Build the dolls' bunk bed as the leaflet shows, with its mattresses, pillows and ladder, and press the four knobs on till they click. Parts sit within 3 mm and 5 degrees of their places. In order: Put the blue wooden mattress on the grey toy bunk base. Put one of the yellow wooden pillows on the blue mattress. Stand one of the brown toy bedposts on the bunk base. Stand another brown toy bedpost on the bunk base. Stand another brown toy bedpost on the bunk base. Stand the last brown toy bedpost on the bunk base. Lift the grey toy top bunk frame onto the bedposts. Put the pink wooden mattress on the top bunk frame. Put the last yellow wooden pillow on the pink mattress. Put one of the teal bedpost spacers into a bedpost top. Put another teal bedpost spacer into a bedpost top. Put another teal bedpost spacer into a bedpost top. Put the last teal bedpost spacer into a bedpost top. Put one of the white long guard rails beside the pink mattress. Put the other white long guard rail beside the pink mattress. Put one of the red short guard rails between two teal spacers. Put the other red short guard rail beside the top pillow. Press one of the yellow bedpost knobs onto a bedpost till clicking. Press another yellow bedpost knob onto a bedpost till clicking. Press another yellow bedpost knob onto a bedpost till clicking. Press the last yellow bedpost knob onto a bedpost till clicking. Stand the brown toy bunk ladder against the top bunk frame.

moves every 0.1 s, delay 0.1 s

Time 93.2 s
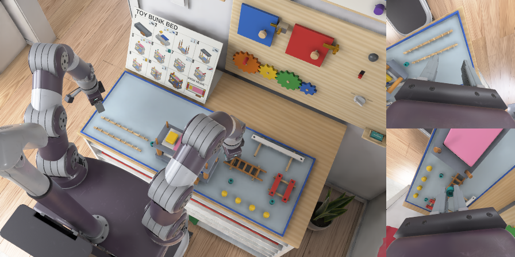C565 R525823375500600499475501597018e501710343 L400834434500600501454499589056e398714402

R481489516500514501500
R488500510500509501500
R495504504
hold
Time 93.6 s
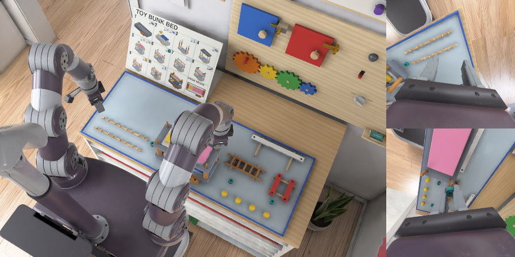C565 R518818382500600498495502600018e496708344 L400834434500600501454499589056e398714402

hold
hold
R499499499
hold
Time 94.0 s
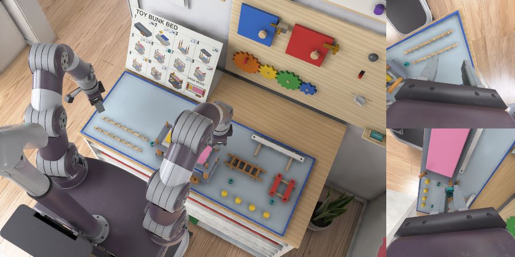C565 R517818383499600499497501600018e496708344 L400834434500600501454499589056e397714402

hold
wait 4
R501500499
hold
hold
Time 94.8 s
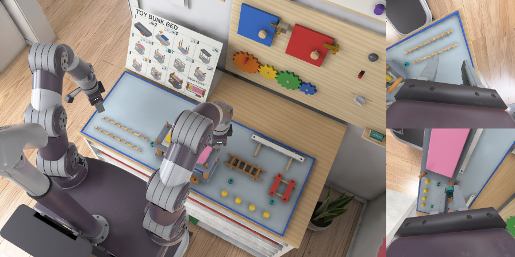C565 R517819383499600499497501600018e496708344 L400834434500600501454499589056e397714402

hold
R501504498501501500500
R501509498
R501510498
R501509499
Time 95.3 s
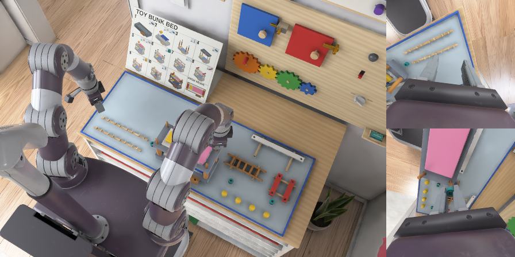C565 R517821383499600499497501600018e497709345 L400834434500600501454499589056e397714402

R500508499
R500507499
hold
R500501499
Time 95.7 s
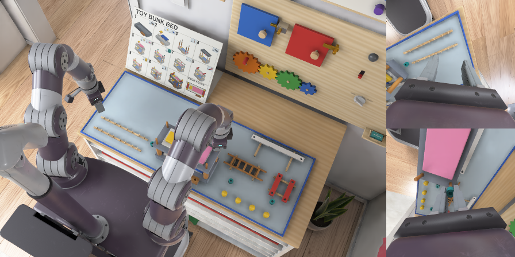C565 R518825383499600499497501600018e498711347 L400834434500600501454499589056e397714402

hold
hold
R500506499
R500513499
R500516499
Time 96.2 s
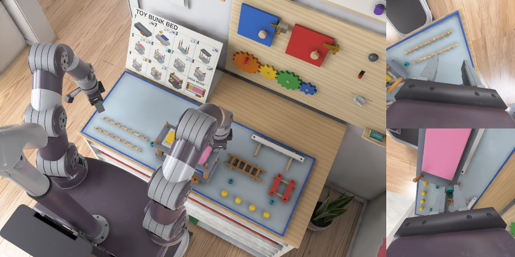C565 R518827383499600499497501600018e498712348 L400834434500600501454499589056e397714402

R500516499
R500513499
R500509499
R500504499
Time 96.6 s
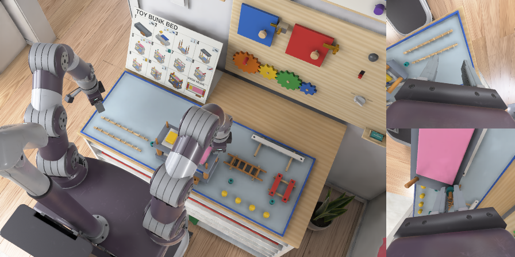C565 R518833383499600499497501600018e500716351 L400834434500600501454499589056e397714402

hold
hold
R500500499500500500512
hold
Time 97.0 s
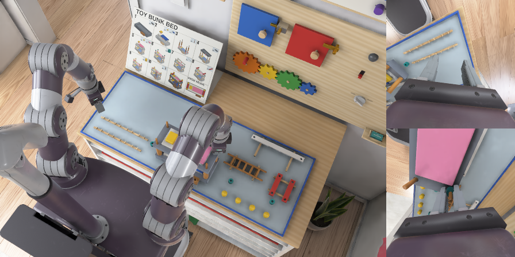C565 R518834383499600499497501600018e500717352 L400834434500600501454499589056e397714402

hold
hold
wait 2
R499485499
R501472498500501500500
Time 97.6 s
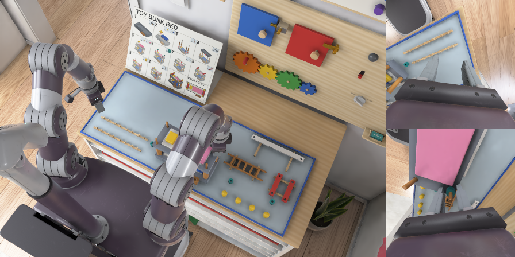C565 R518834383499600499497501600030e500717352 L400834434500600501454499589056e397714402

R509465492500507500500
R519469485500514500500
R532491476500522500500
R542515470499528500500
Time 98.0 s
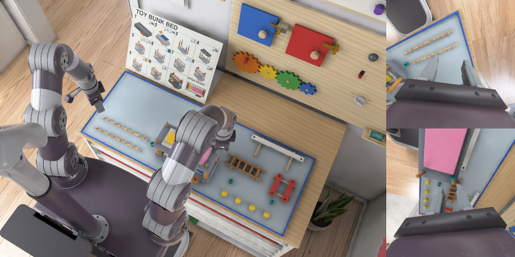C565 R521822380500600500507500600030e499709344 L400834434500600501454499589056e397714402

R547528466499532500500
R547530465500533499500
R547530464500533499500
R546530464499532499504
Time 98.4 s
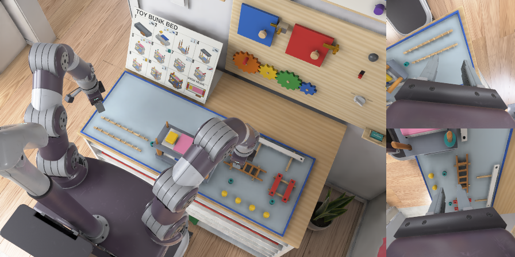C565 R539831367499600500549501587030e512715341 L400834434500600501454499589056e397714402

R547530465499531499500
R547531465499531499500
R545532466500529499500
R541533468500526498500
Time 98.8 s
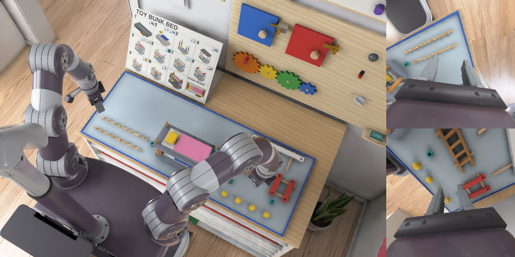C565 R558844352498600499582502557034e528727336 L400833434500600501454499589056e397714402

R531534475499520498500
R520533484499513498500
R509528492
R503521497500502499500
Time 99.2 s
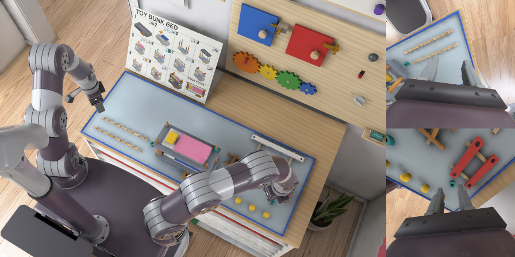C565 R571858342498600499595502530034e540740331 L400833434500600501454499589056e397714402

R500511499
hold
hold
hold
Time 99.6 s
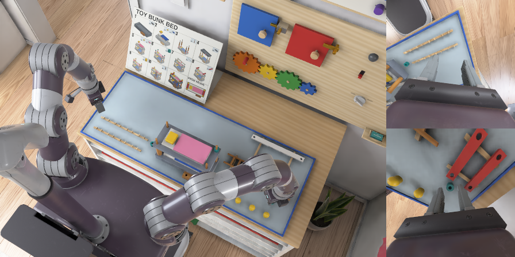C565 R572864341498600499596502528034e542745331 L400833434500600501454499589056e397714402

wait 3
R499498500
hold
R499499500
hold
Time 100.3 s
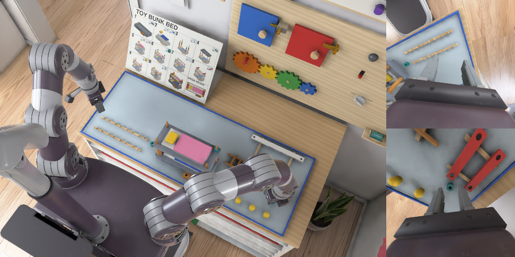C565 R572864342499600499596501529034e542745331 L400833434500600501454499589056e397714402

hold
R499505500
R498511500
R498513499500500499500
R499511499
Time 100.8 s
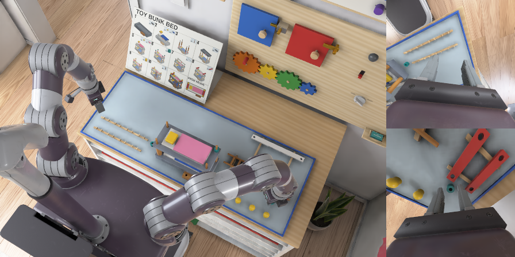C565 R572866342499600499596502528034e542747331 L400833434500600501454499589056e397714402

R499507499
R500503500
R500500500
hold
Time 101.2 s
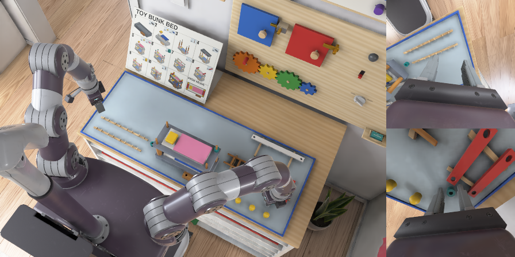C565 R572870342499600499596501528034e543750331 L400833434500600501454499589056e397714402

R499499499500500500475
hold
hold
hold
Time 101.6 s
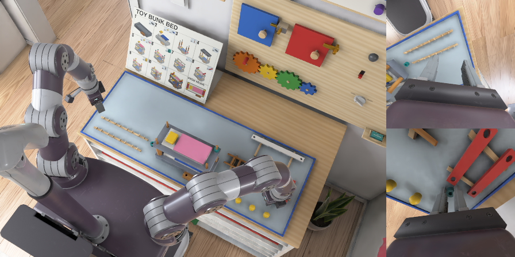C565 R572870342499600499596501528019e543750331 L400833434500600501454499589056e397714402

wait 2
R496486501501499500500
R491471503
R479458507500498500500
R466453511499496501500
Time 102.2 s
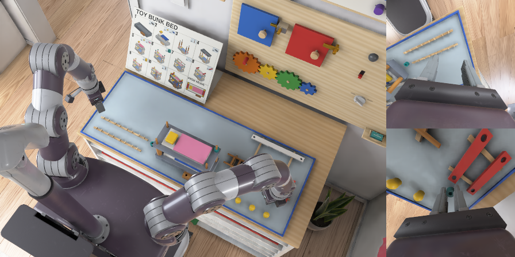C565 R570864342500600500596500529019e541745331 L400833434500600501454499589056e397714402

R456453514499494501500
R451456516500493501500
R448460517500491502500
R447462518500490502500
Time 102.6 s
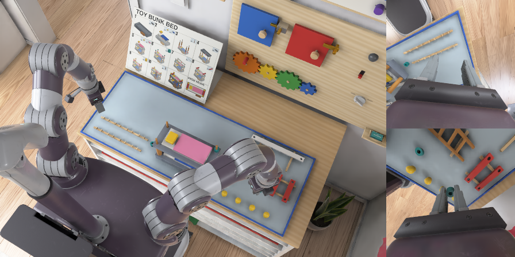C565 R554846348501600499593499537019e527726334 L400834434500600501454499589056e397714402

R445464518500488502500
R444466518500487502500
R445467517500486502500
R447469517500485502500
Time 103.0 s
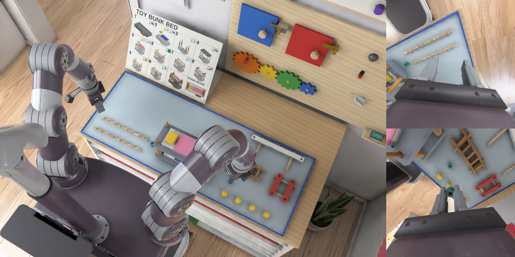C565 R532830356501600499586500552019e508711336 L400834434500600501454499589056e398714402

R452474515500485502500
R459480513500487502500
R470488510500490501500
R479495506500493501500
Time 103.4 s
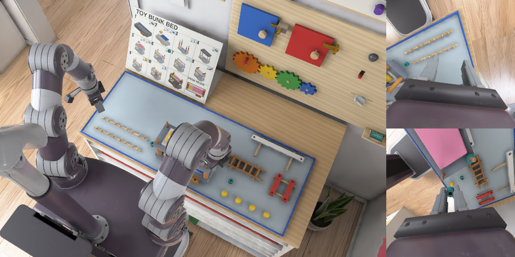C565 R513820363501600499573500568019e493703333 L400834434500600501454499589056e398714402

R489499502
R496499500
hold
hold
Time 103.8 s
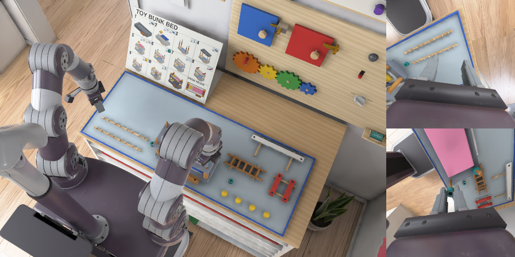C565 R508818365500600499569501572019e490703333 L400834434500600501454499589056e398714402

hold
hold
R500500498
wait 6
R500504499
R500509499500499500500
R500511499
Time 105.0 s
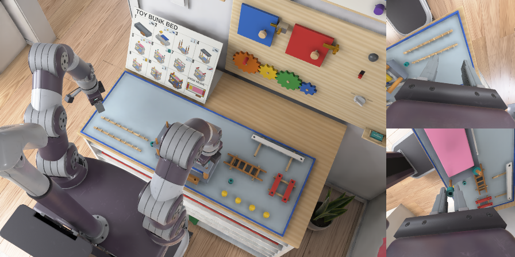C565 R508819365500600499569501572019e490703334 L400834434500600501454499589056e398714402

R499510499
R499508499501500500500
R500506499
R500503499
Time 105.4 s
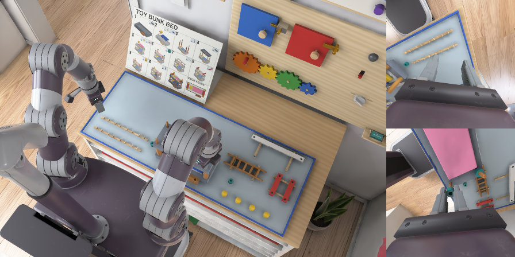C565 R507824365500600499568501573019e492705337 L400834434500600501454499589056e398714402

hold
hold
R500506499
R500513499
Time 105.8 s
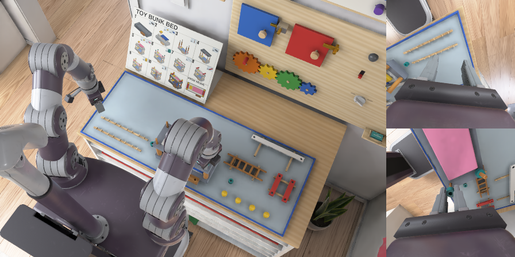C565 R507825365500600499568501573019e492706337 L400834434500600501454499589056e398714402

R500517499
R500516498
R500513499
R500509499
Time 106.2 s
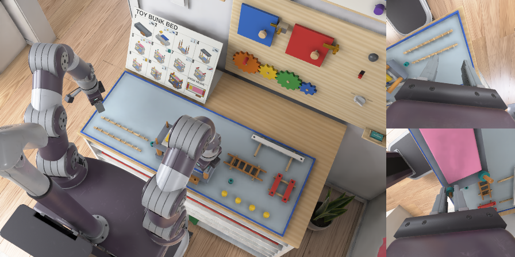C565 R508831365499600499568501573019e495710342 L400834434500600501454499589056e398714402

R500504499
hold
hold
hold
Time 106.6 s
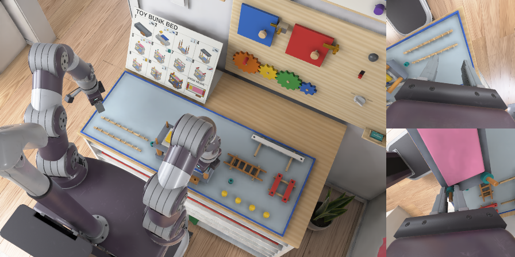C565 R508834365499600499568501573019e496711343 L400834434500600501454499589056e397714402

R499499499500500500511
hold
hold
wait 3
R501486499
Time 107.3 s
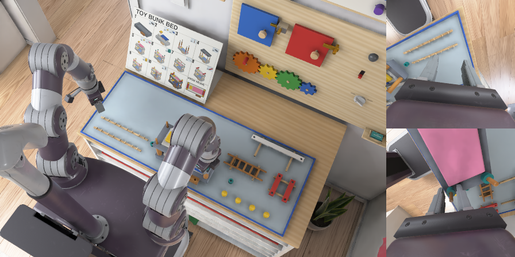C565 R507834365499600499568501573030e496711343 L400834434500600501454499589056e398714402

R504470499500502500500
R513458498500509500500
R524459497500516500500
R537486496500522500500
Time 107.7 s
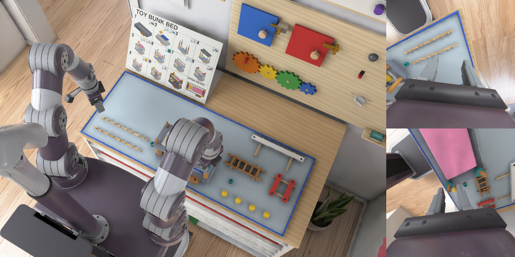C565 R510823365500600499572501569030e493705336 L400834434500600501454499589056e397714402

R545520496499526500500
R542545496499524500500
R532557497499518499504
R521561497500512499500
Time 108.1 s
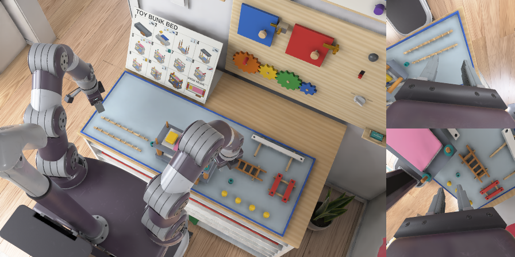C565 R526828363498600499591502542030e504710338 L400834434500600501454499589056e397714402

R513561497501508499500
R507555497501505498500
R504546498
R501534499
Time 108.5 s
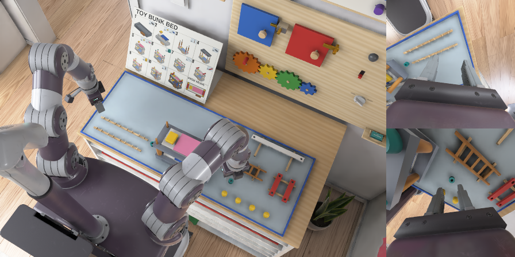C565 R532853363498600499596502529034e518729348 L400833434500600501454499589056e397714402

R500524499
R500512499
hold
hold
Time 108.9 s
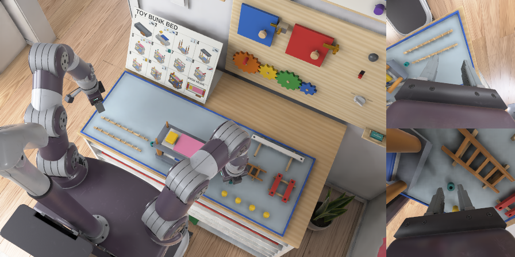C565 R533864363499600499596501529034e521739352 L400834434500600501454499589056e397714402

hold
hold
R500505499
R500511499500501500500
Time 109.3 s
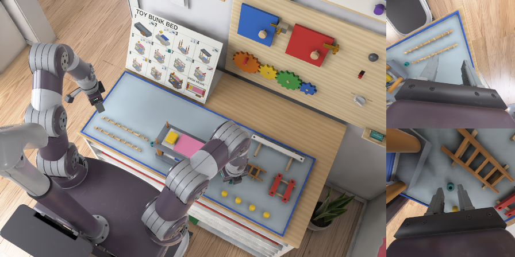C565 R533864363500600499596501529034e521739352 L400834434500600501454499589056e397714402

R500513500
R500510500
R499506499
R500503499
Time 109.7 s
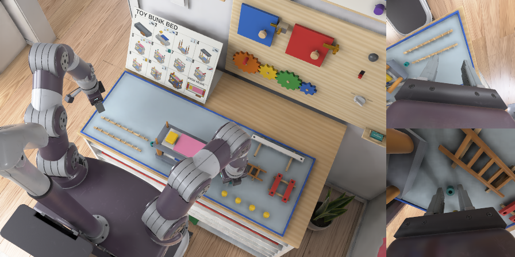C565 R533869363499600499596501528034e523743353 L400834434500600501454499589056e397714402

hold
hold
R499499500500500500475
hold
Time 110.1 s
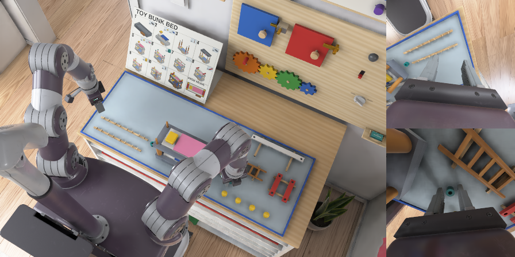C565 R533870363499600499596501528034e523744353 L400834434500600501454499589056e397714402

hold
R500500499
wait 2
R500486499
R499470500
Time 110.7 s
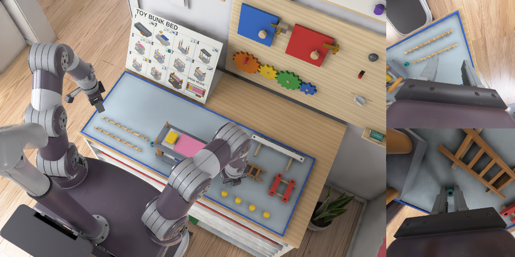C565 R533870363499600499596501528019e523744353 L400834434500600501454499589056e397714402

R496453502500499500500
R493442504500498500500
R488437508500496500500
R483437511500495501500
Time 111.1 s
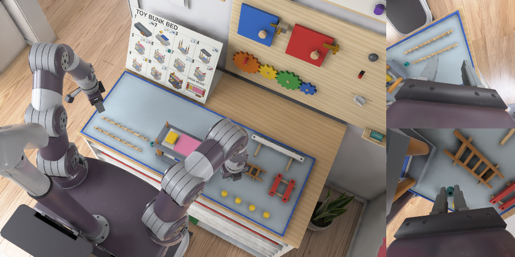C565 R531852364500600500596500529019e516728349 L400834434500600501454499589056e397714402

R476441516499493501500
R470445521499491501500
R463453526499489501500
R456461530500487502500
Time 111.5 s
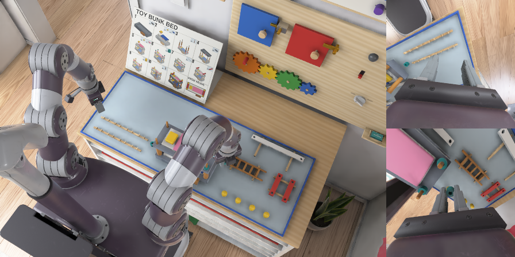C565 R522828370501600499592499539019e501711342 L400834434500600501454499589056e398714402

R451471533500486502500
R448478535500486502500
R446485537500487502500
R445490537500487502500
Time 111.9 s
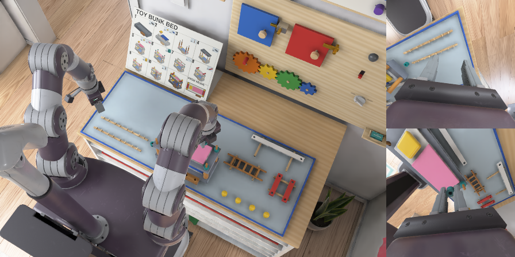C565 R504815384501600499583500556019e488705342 L400834434500600501454499589056e398714402

R446495537501489501500
R448499535501490501500
R454505530501492501500
R464510523501494501500
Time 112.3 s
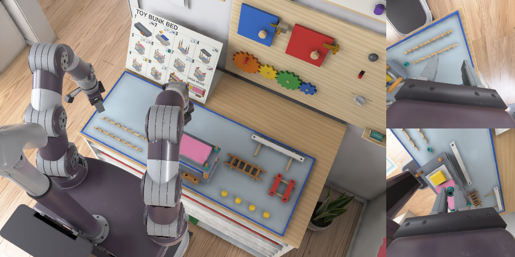C565 R482812400501600498573500569019e478708350 L400834434500600501454499589056e398714402

R477514515
R488514507
R496509502501499501500
R499503500
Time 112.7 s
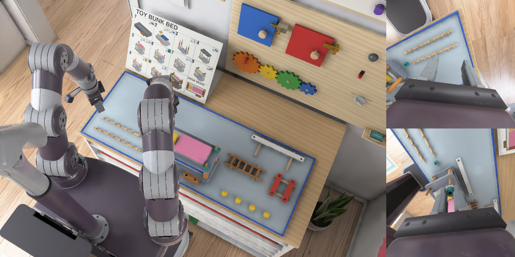C565 R472818408501600499569501572019e473713357 L400834434500600501454499589056e398714402

hold
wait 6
R501499499
hold
hold
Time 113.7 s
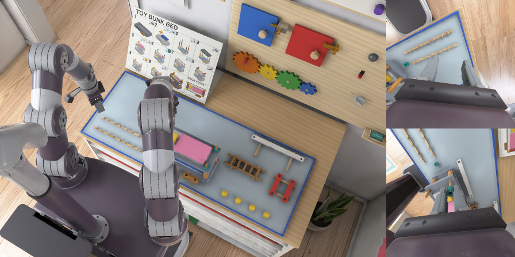C565 R471819408500600499568500573019e473714358 L400834434500600501454499589056e397714402

hold
R501504498
R501508498500501500500
R501510498
R501508499
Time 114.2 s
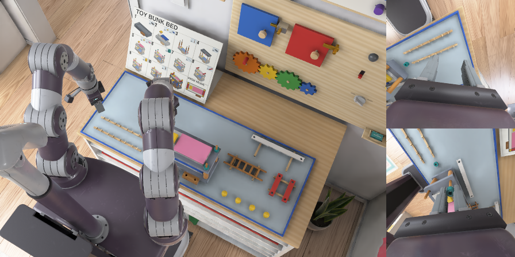C565 R472821408500600499569501572019e473715359 L400834434500600501454499589056e397714402

R500507499
R500506499
R500504499
hold
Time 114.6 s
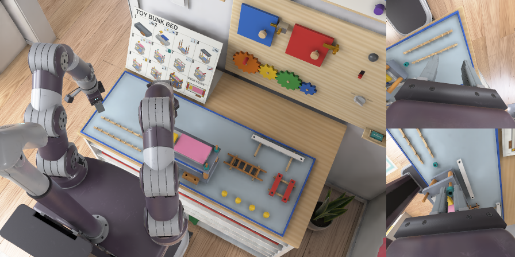C565 R472824408500600499569501572019e473717360 L400834434500600501454499589056e397714402

hold
hold
R501506499
R501513499
R500516499
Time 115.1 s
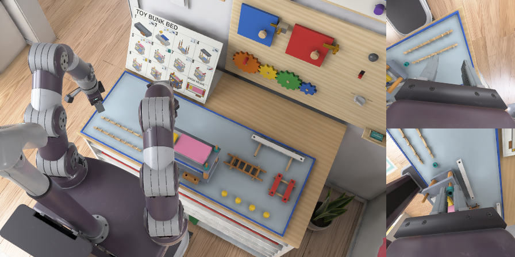C565 R472825408500600499569500572019e473718361 L400834434500600501454499589056e397714402

R500516499
R500513498
R500509498
hold
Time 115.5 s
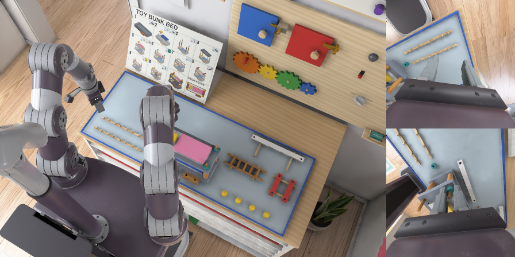C565 R472832408500600499569501572019e473721364 L400834434500600501454499589056e397714402

R501501499
hold
hold
R500499499500500500511
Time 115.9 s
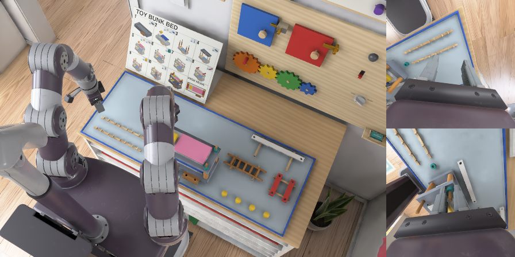C565 R472834408500600499569501572019e473722365 L400834434500600501454499589056e397714402

hold
hold
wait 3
R500486498
R498471498500499500500
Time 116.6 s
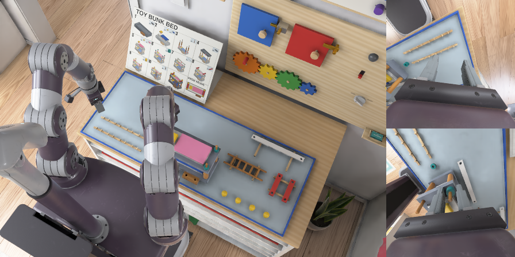C565 R472834408500600499569501572030e473722365 L400834434500600501454499589056e397714402

R490459496496496500500
R480459494492492500500
R469487492488488499500
R464523491486486497500
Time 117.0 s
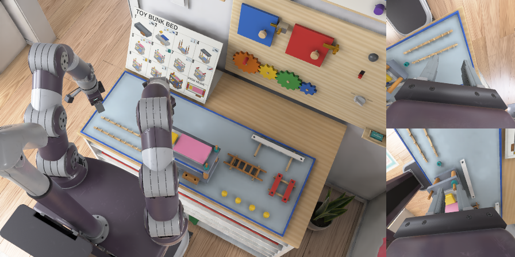C565 R467819407501600494565504576030e471715359 L400833434500600501454499589056e397714402

R470548492489487490500
R481557495495490485504
R489560496500493485500
R494559497503495488500
